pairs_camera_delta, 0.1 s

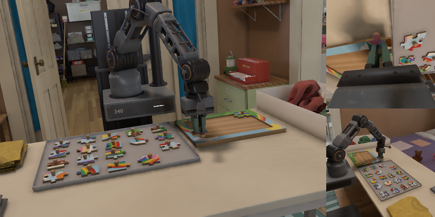R 116 62 1093, 9 96 26, -97 13 -18, 11. Base. Camera 424, -9 -96 -26

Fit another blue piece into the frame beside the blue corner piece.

position x=+38 y=-13 z=+35 rotation rx=+0.2 ry=+0.0 rz=-0.1 grip=-11 | base forward=+0 left=+0 turn_left=+0.0
